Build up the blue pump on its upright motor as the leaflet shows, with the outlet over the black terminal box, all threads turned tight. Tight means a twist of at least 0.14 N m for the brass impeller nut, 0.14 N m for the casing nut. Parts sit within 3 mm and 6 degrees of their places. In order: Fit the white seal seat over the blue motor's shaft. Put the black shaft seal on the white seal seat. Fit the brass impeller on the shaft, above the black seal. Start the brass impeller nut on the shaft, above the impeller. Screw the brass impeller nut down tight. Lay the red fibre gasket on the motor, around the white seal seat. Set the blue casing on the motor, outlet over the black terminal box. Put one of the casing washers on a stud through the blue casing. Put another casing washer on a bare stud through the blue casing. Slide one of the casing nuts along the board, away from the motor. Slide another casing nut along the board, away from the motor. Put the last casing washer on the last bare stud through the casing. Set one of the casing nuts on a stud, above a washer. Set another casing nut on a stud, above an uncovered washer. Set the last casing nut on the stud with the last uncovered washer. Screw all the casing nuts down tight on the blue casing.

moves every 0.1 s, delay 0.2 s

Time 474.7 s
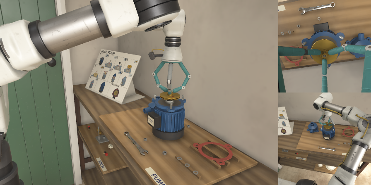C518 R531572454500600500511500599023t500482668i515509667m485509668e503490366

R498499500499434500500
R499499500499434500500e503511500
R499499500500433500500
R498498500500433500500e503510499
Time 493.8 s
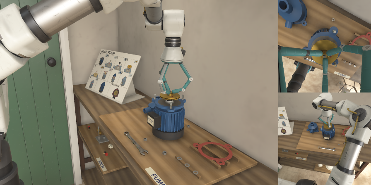C518 R531572454500600500536500407015t500487667i512506667m489508667e495474373

Rt500498501i502502501m498500501
hold
Rt500499500
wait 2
R498485500501500499500
R498471500
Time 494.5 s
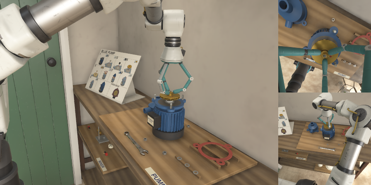C518 R531572454500600500537500407023t500482667i515508668m485510668e495474373

R498461500
R498462500e493488500
R499474500
R499487501
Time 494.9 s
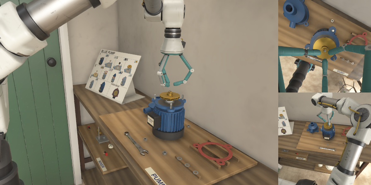C518 R531563454501600501537500407023t500482667i515508668m485509668e494471371

hold
hold
R499499500
hold
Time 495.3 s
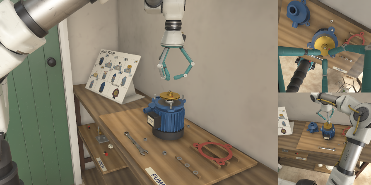C518 R531558454500600501537500407023t500482667i515508668m485509668e492468371

hold
hold
R499499500
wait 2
Rt500497504i503502504m497501504
Rt500480519i516510519m484509519
Rt500452530i540524530m459523530
Rt500437524i550529525m450528525
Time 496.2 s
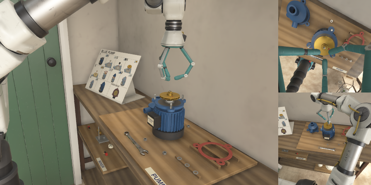C518 R531558453500600500537500407029t500479671i518510671m482511671e492468371

Rt500451509i541523510m459523510
Rt500477501i526515500m474515500
Rt500491500
Rt500497500
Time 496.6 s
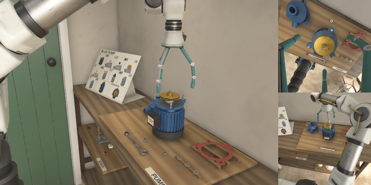C518 R531558453500600500537500407164t500409700i575543701m425543701e492469371

hold
R498499501500496500500t500505499i494497500m505497500
R499500501499487500500t500511500i490494500m510494500
R499501501499480501500t500512500i490494500m510494500
R499501501499476501500t500512500i490494500m510494500
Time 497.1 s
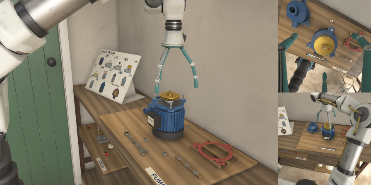C518 R531558453500600501538500407175t500406700i581547700m418547700e492469371

R498501501500476500500t500511500i490494500m510494500
R498501500500475500500t500511500i490494500m510494500
R498501500500475500500t500511500i490494500m510494500e504507497
R499502500500475500500t500511500i490494500m510494500
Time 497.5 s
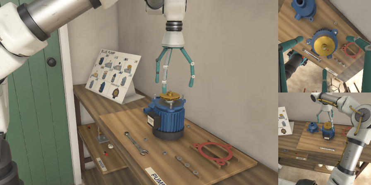C518 R531559454500600500561500421141t500423700i566538700m433538700e494472370

R498502501500476500500t500511500i490494500m510494500
R498501501500476500500t500511500i490494500m510494500
R499501501500476500500t500511500i490494500m510494500
R499501501500475500500t500512500i490494500m510494500
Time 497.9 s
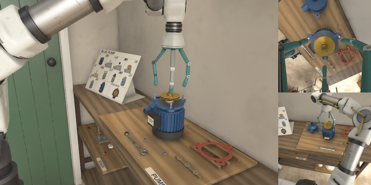C518 R531560453500600500583500444110t500438700i553531699m447530700e496474369

R498502501500475500500t500512500i490494500m511494500e504508497
R498501501500476500500t500512500i490494500m511494500
R498500501500481500500t500512500i490494500m511494500
R498500500500489500500t500512500i489494500m511494500
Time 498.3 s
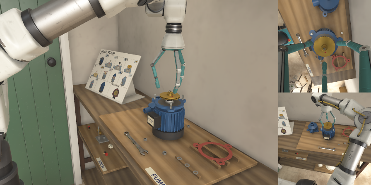C518 R531561454500600500596500473079t500454700i540523699m460523700e497477369

Rt500512500i489494500m511494500
Rt500513500i489494500m511494500
Rt500512500i489494500m511494500
Rt500506498i493496498m507496498
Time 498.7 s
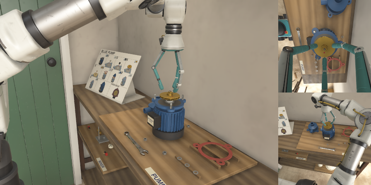C518 R531561454500600500599500490047t500471700i526515700m474515700e498479368

Rt500518493i478487491m523487491
Rt500501500i499500500m501499500
Rt500509498i489494497m511494497
Rt500492503i508505504m491506504
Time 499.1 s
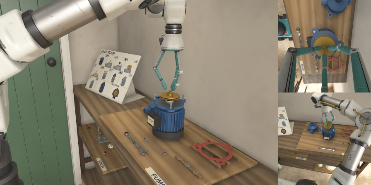C518 R531561454500600500599500490012t500487697i510506696m490506696e498479368

R498501501t500494502
R498504501m491505503
R498507501500499499500
R499507501
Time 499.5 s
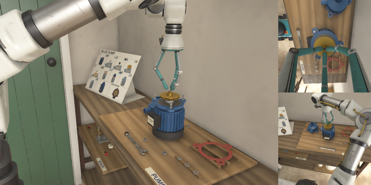C518 R531561454500600500599500490016t500484699i512507698m488507699e498479368

R499505500
R498502500
hold
hold
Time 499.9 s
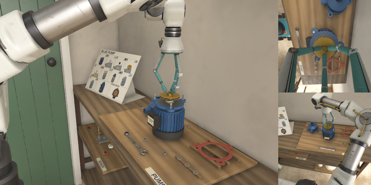C518 R531564454500600500600500490021t500483699i514508699m485509699e499480368

Rt500502500i499499500m502499500
Rt500504500i497498500m504498500
Rm504498500
Rt500504500i497498500m504498500
Rt500504500i497498500m504498500
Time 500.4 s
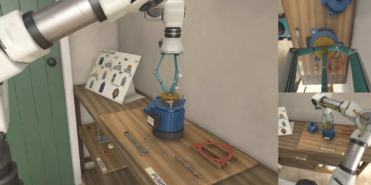C518 R531564454500600500600500490017t500485699i513507699m487508699e499480368

Rt500504500i497498500m500499500
Rt500499500i500501500m501499500
Rt500514494i482490492m519489491
Rt500526488i468482483m533481482
Rt500527488i467481482m535480481
R498501501500501500500t500521491i471483484m530482484
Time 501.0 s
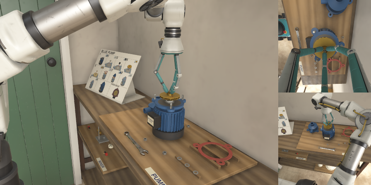C518 R531564454500600500600500490009t500490699i509505699m491505699e499480368

R498501501500508500500t500522490i470482483m531482483
R498501501500515500500t500523489i469482482m533481481e498497502
R498501501500520500500t500524489i467481481m534480481
R498501501500522500500t500525488i466481480m535480480
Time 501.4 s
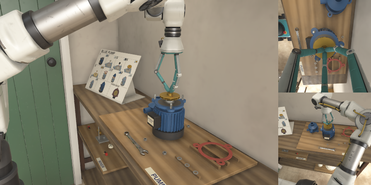C518 R531564454501600500599499487001t500494697i506504697m494504698e499480368

R498501501500522500500t500526487i465480479m536479478
R498501501500521500500t500527487i464479478m537478478
R498501501500515501500t500528486i463479477m538478476
hold
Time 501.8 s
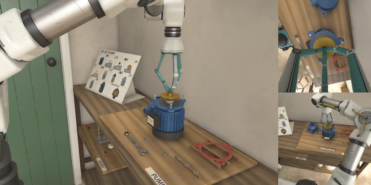C518 R531564454501600500593499463001t500494697i506504697m494504697e497477369

Rt500519491i473484485m528483484
Rt500502499i492496496m508495496
R498501501t500490503i507504502m493504502
Rt500488503i509506502m491505502
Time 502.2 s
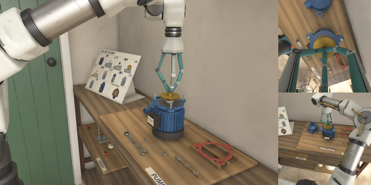C518 R531564454500600500587500451001t500494697i506504697m494504697e497477369

Rt500486504i511507503m489506503
Rt500495501
Rt500501500i501500500m499501500
Rm501499500
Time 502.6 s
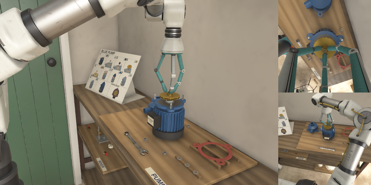C518 R531564454500600500587500451022t500482700i515509699m485509699e497477369

R499496500i498499500
R499495500
hold
R498497501
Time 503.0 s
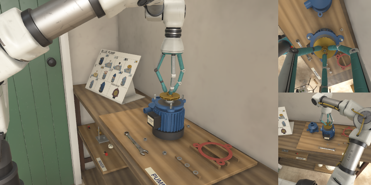C518 R531564454500600500587500451023t500483700i515509700m484509700e497477369

hold
hold
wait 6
R499501501500495499500e500500500
R499502501501490499500
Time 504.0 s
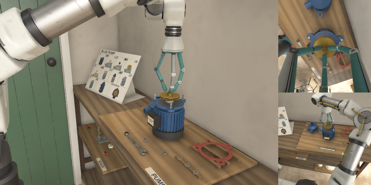C518 R531563454500600500587500451022t500483700i515509700m484509700e497477369

R498502501500487499500
R498501500500489500500
R499500500500493500500
hold
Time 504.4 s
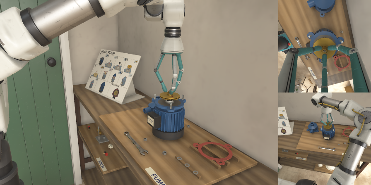C518 R531564454501600500592499461022t500483700i515509700m484509700e497477369

hold
hold
Rt500506500i495497500m505497500
hold
Rt500506500i495497500m505497500
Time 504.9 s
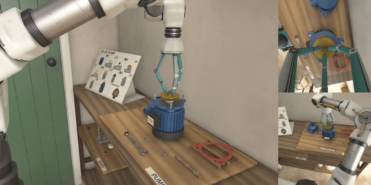C518 R531564454501600500594500465022t500483700i515509700m484509700e498478368

Rt500502500i495497500m506497500
Rt500501499m501499499
Rt500509497i491494496m511494495
R498500501t500525490i473484485m529483485
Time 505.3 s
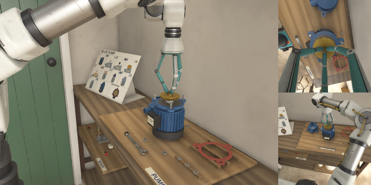C518 R531564454501600500594500465011t500488700i509506700m489506701e498478368

Rt500531486i465479479m538479479
R498500500500504500500
R499502500500511500500t500526488i466481480m535480480
R499502501500517500500t500527487i465480479m536479479
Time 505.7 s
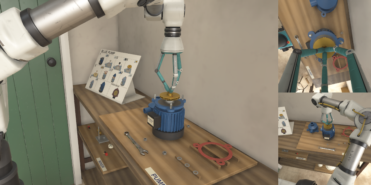C518 R531564454501600501594499465001t500494698i506503698m493504698e498477368

R499502501500521500500t500528486i464480478m537478478
R499502501500522500500t500529486i463479477m538478477e497496503
R498502501500523500500t500530485i461478476m539477476
R498502501500519500500t500531484i460478475m541476475
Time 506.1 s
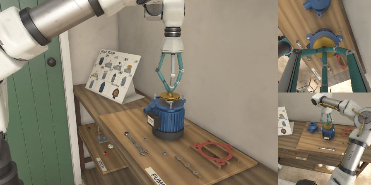C518 R531564454501600501584500446001t500494698i506503698m493504698e497477369

Rt500532484i459477474m542476474
Rt500528486i463479477m538478477
Rt500513494i480489490m521487490
Rt500495500i501501499m500499499
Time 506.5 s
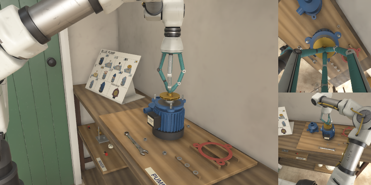C518 R531564454501600500572499431001t500495698i506503698m493505698e496475370

Rt500488502i509506501m492504501
Rt500487503i511507502m490505502
Rt500489503i510506503m489505503
R499499500t500498500i502502501m496502501
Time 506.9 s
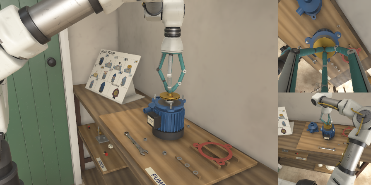C518 R531564454501600500572500431013t500486699i511506698m489506698e496475370

Rt500501500i499500500m501500500
R499497500
R499496500t500501500i499499500
R498495501
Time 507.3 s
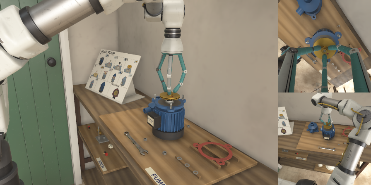C518 R531564454501600500572500431025t500482700i516510700m484509700e496475370

hold
hold
R499499500
hold
